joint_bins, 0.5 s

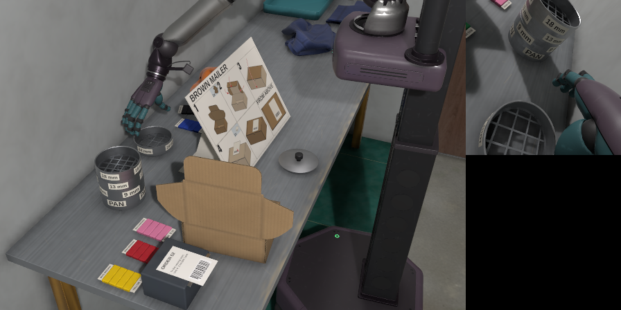R joints 12 90 32 50 8 39 -94, 663 137 86, 0 0 -100, 25 97 0, 96, tips 15 -33 109, 22 127 109, 4 128 111, -12 128 108, -30 123 86. Torso joints 902. Base. Camera 35 1350 956, 24 -77 -59, -96 -29 -1

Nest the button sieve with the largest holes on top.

122 155 130 100 127 131 120 255 128 128 128 128 128 128 128 128 128 128 128 128 128 128 128 128 128 128 128
